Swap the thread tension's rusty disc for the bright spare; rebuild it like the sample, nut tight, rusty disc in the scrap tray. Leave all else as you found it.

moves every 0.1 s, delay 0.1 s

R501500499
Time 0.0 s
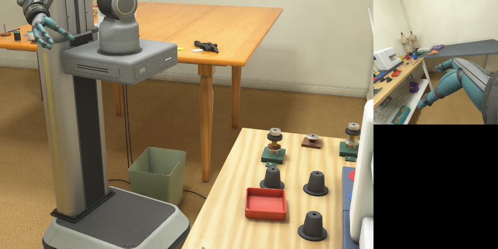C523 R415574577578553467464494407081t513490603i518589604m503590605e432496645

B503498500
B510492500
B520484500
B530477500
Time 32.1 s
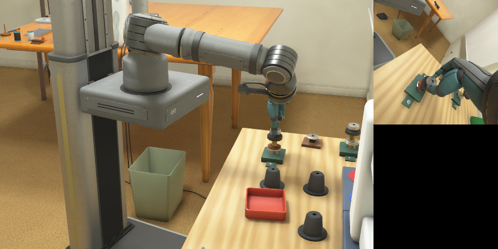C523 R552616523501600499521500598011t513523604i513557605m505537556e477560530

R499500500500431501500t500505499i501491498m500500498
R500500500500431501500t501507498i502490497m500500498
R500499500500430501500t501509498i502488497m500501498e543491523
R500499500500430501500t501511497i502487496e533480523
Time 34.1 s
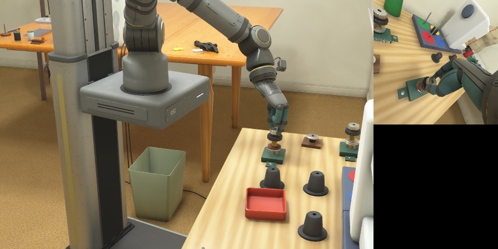C523 R552615523499600501552501414011t514523604i513555605m505538553e471526548

R499499500500447498500e465509493
R500499499500465498500
R500499499500481498500t499513496
hold
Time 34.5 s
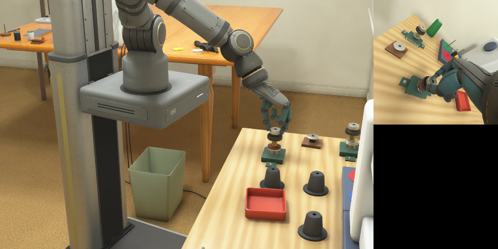C523 R552616523500600500585500447011t514524604i513556605m505538553e462528546

hold
hold
Rt499511497i502485495
Rt499506499i501490498
R500499499500501500500t500502499i501497499
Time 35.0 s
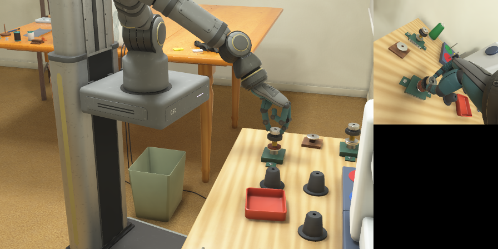C523 R552615523500600500586499449011t514523604i512556605m505538553e461528546

R500499499500502500500t500500499i500501500
R500499499500503500500t500499500i500501500
R500499500500505500500t500499500i500502500
R500500500500510501500t500498500i500502500
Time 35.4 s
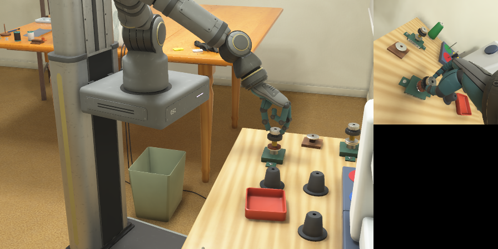C523 R552615523501600500585499447014t514521604i512558605m505538553e462528546

R500500500500516500500t500495500i500505500m500500501
R501500500501529500500t499493500i500506500m500499505
R500500500501541500500m500500505e525495504
R501500500500553500500m500500505
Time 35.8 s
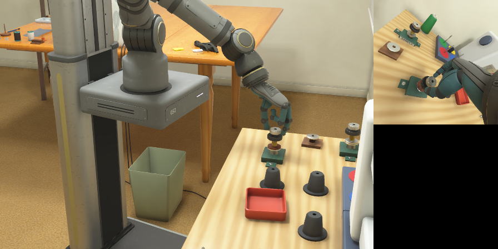C523 R552615523500600500572500431022t514516604i512564605m505537556e465526547

R501499499500562500500m500500505
R501499499499567500500m500499504e549509498
R500499500499569500500m500499503
R500500501499569501500
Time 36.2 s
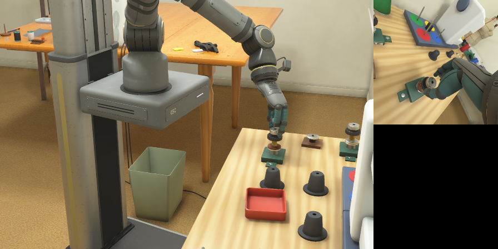C523 R552615522501600501514501401024t513514604i512565605m505537561e477526548

R499500501500569501500
R499500502500570501500e546530494
R499500502500570501500
R500500502500569501500
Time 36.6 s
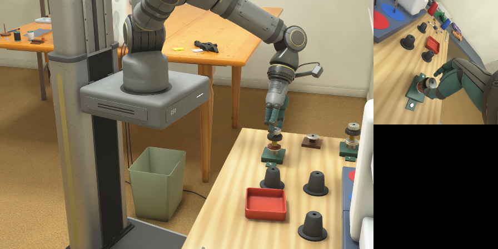C523 R552615522501600500442501418024t513514604i512565605m505536562e492533546

R500501501501569501500
R500500501501569501500
R499500500501569501500
R500500500500569501500
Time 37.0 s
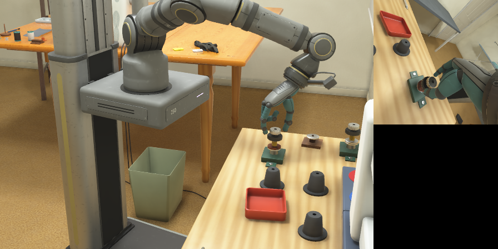C523 R552615523501600500400501490024t513514604i512565605m505536562e504546544

R500500499500569501500
R500499499500569501500
R499499499500569500500
R499499500501569500500
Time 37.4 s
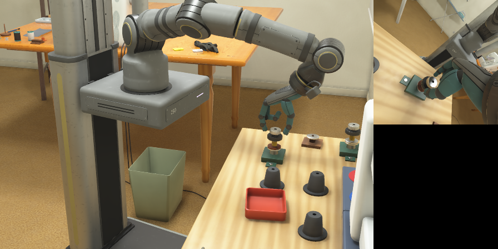C523 R552615523500600500416501554024t513514604i512565605m505536562e506552543

R500499499501569500500e463505478
R500499500501569500500e450507473
R500499499501570500500e438511471
R500498500501570500500e428514474
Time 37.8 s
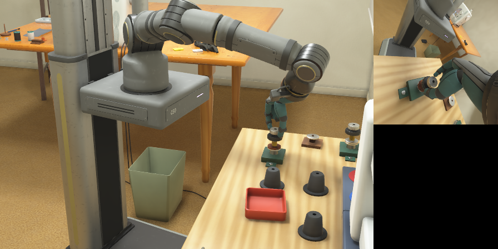C523 R552616523500600499484501599024t513514604i512565605m505536562e492555534

R500497500501569500500e426510482
R500496500501563499500e432507489
R500496500500553499500e443500497
R501497500500536498500
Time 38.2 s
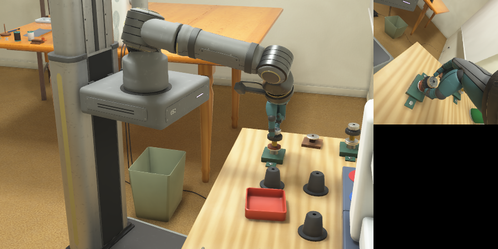C523 R552616523499600500552501586024t513514604i512565605m505536562e471557530

hold
hold
R500500500
hold
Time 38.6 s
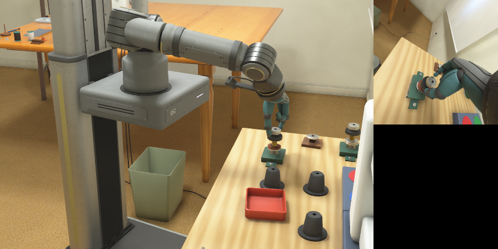C523 R552615523500600500565500576024t513514604i512565605m505536562e465557530

hold
Rt499502501i500497500
Rt499504501i500495500
Rt500505500i500495500
Rt500505500i500494500
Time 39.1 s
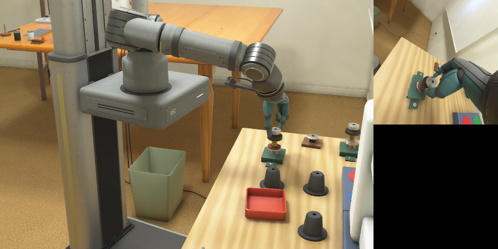C523 R552615523500600500565500576020t512516605i513562605m505536562e465557530

Rt500505500i500494500
Rt500504500i500494500
Rt500505500i500499500
Rt500505500
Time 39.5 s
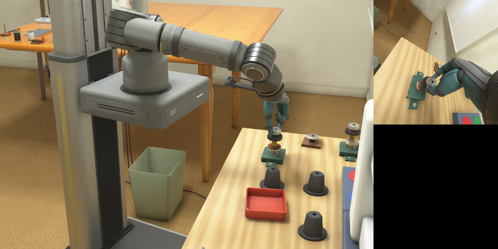C523 R552615523501600500565500576013t513522605i512558606m505536562e465557530

Rt500505499i501491498
Rt501510497i502484496m500500498
R500500500500499500500t501515495i503480494m500500497
R500500500500492501500
R500500499500483501500m500500497
R500500499500470501500t502515495
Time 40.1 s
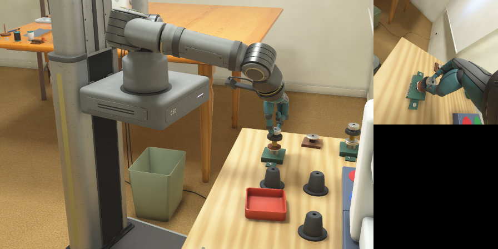C523 R552615523500600500564500577011t513523604i513556606m505536560e466557530

R500500500500458500500m500500497
R500500500500446500500
R500500500500438500500
R500500500500433500500m500500498
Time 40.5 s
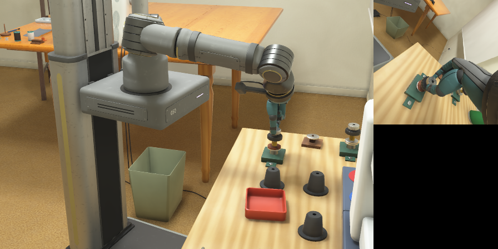C523 R552615523500600500521500598010t514523604i513556606m505537556e482562530

R499500500500431501500
R499500500500431501500
R500500500500431501500t500515496m500501498e544487524
R500500500500430501500e534479523
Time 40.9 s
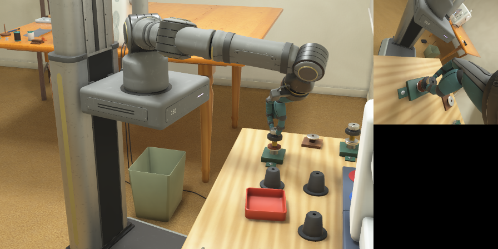C523 R552615523501600500449500586011t513523604i513556606m506537555e499563536

R500499500499430501500e525467523
R500499500499430500500e515458523
R500500499500430500500
R499500499500430500500
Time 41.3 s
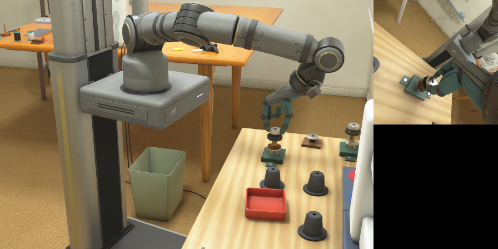C523 R552615523500600500407501536011t514523604i513555606m506538553e505555541

R499500499500430501500
R500500499500430501500
R500500500500430501500
R500500500500430500500
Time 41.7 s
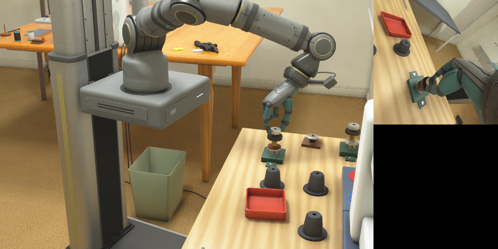C523 R552615523500600500408500462011t513523604i513555606m506538553e502543545

R500500500500430500500
R500499500500430500500
R500500500500430500500e452472505
R500500500500430500500
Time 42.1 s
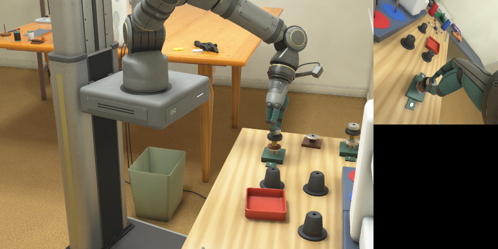C523 R552615523500600500469500405011t513522605i513555605m506538553e487530547

R500500501500430500500
R499500501500430500500e447490503
R499499501500431500500
R499499500500437499500
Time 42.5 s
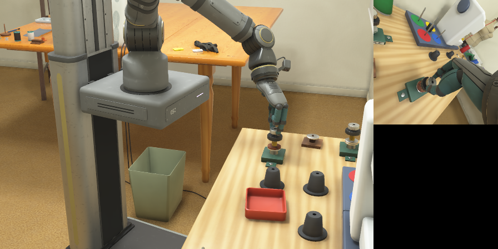C523 R552615523500600500534501406012t513522605i513555605m506537553e475525548

R500499500500447499500e464510492
R500497500500465498500
R500496499500481498500
hold
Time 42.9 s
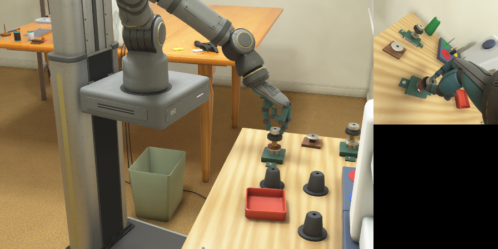C523 R552615523499600500582501443011t513523605i513556606m506537553e463527547

hold
hold
hold
hold
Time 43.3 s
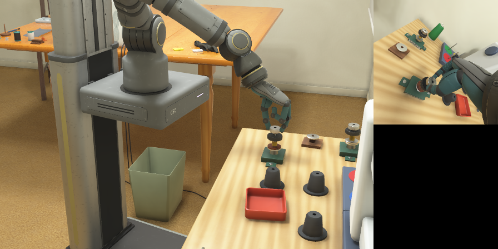C523 R552614523500600500586500449011t513523605i513556606m506537553e461528546

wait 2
R500498500
R500497500
R500495500
R501494500
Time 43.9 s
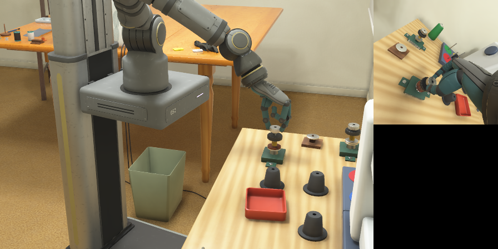C523 R552614523500600500586500449011t513523605i513556606m506537553e461528546

R501490500500503500500
R503488500500507500500
R505488500500512500500
R508491500500517500500
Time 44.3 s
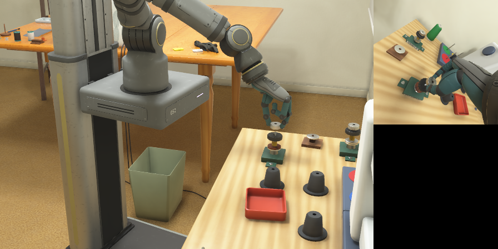C523 R552611523500600500584500445011t513523605i513556606m506537553e462526548

R511495501500521500500
R513497501500524500500
R515499501500525500500
R515499501500526500500
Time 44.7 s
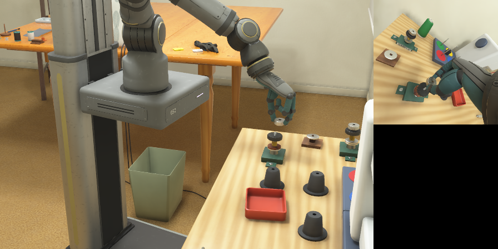C523 R555609523500600500572500430011t513523605i513556606m506537553e467523550

R516499501499526500500
R515499501499526500500
R515500501500526500500
R515500501500527500500
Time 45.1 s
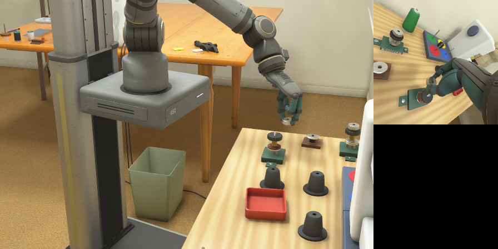C523 R560609524500600500546500411011t513523605i513556606m506537553e479524551

R516501502500527500500e531513495
R515504502500526501500
R512521501500521501500
R509539501500516500500
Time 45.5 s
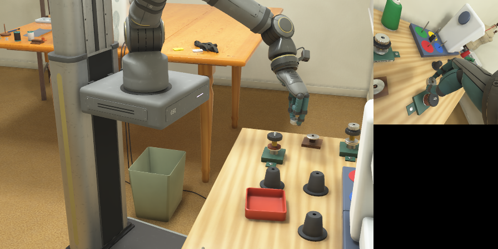C523 R565610524500600500519500402011t513523605i513556606m506537553e489528549

R505550500499510500500t502516495i502483494
R503551500
R501543501
R500533500
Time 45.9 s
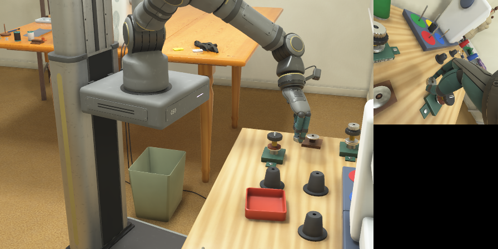C523 R567625524500600500507500400011t513523605i512555605m506537553e497537546

R499520500
hold
R500504500
hold
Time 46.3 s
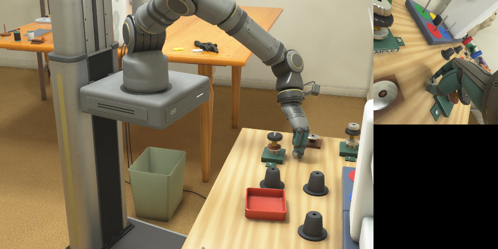C523 R567631524500600500507500400011t514523605i512555605m506537553e498539545

hold
R500500500
Rt500512497i502488497
Rt500504499i501496499
Rt500499500i500501500
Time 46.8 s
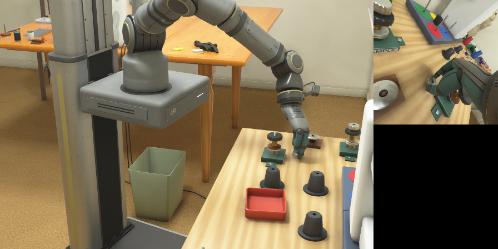C523 R567631524500600500507500400012t513522605i512556606m506537553e499539545

Rt500499500i500501500
Rt500498500i500501500
Rt500498500i500502500
Rt500495500i500505500m500500501
Rt500490500i500510500m500499505
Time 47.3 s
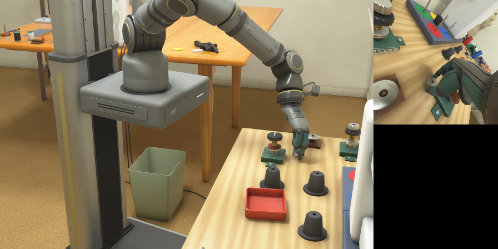C523 R567631524500600500507500400015t513520605i512558606m506537553e499539545

Rt499489500i500511500m500499506
Rm500499506
Rm500500504
Rt500499500m500500503
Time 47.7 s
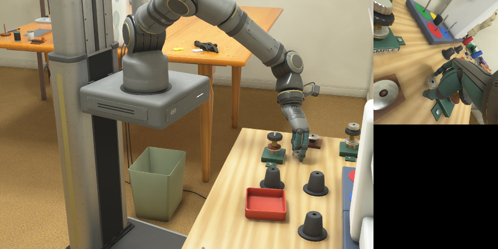C523 R567631524500600500507500400031t513509605i512569606m506536559e499539545

hold
R500498500
R500496500
R500492500e496499499
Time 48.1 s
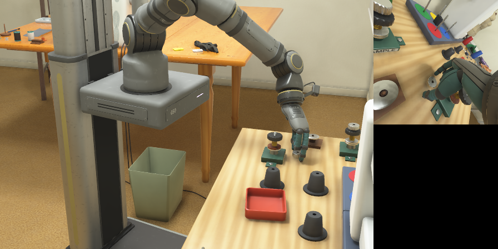C523 R567631524500600500507500400032t513508605i512570606m506536562e499539545

R500490499
R500487499
R499484499
R500476500500501499500
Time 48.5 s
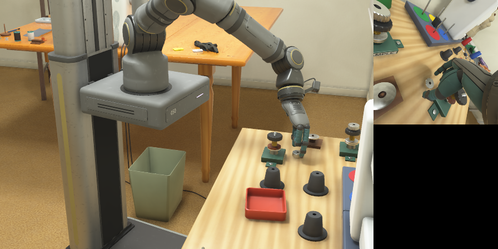C523 R567627524500600500507500400032t513508605i512570606m506536562e497538545

R499469500500503498500
R497462500499506495500
R493460501497510492500
R489470501496513488500
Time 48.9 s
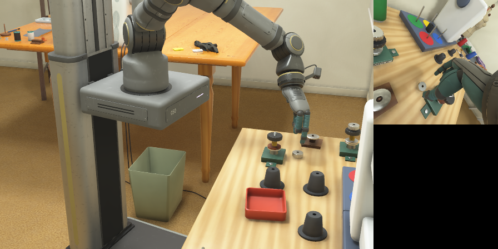C523 R567618524503600499503499400032t513508605i512570606m506536562e494533547

R486482501495516486500
R484493501495517484500
R483497501495518484500e491490506
R483499501495518484500
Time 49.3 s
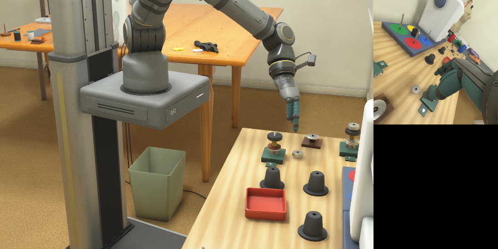C523 R563612524518598492486494401032t513508605i512570606m506536562e490527551

R483500501495519484500
R483501501495518484500
R483501501495518484500
R483501501495518484500
